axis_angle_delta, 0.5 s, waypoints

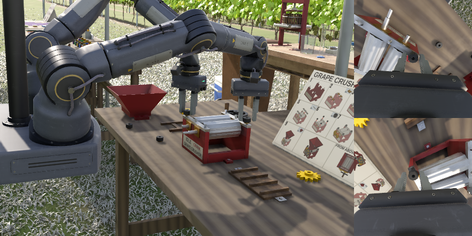R 657 -68 136, 0 0 -100, -94 34 0, 33. L 508 67 135, -1 0 -100, -49 87 0, 33. Base. Camera -107 -1262 519, 38 88 -27, 92 -39 4

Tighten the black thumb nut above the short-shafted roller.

right position: -0.1 0.0 -0.1; rotation: 0.00 0.00 1.00 67.1
left position: 0.0 0.0 0.2; rotation: 0.00 0.00 1.00 65.7
base: 0.0 0.0 0.0
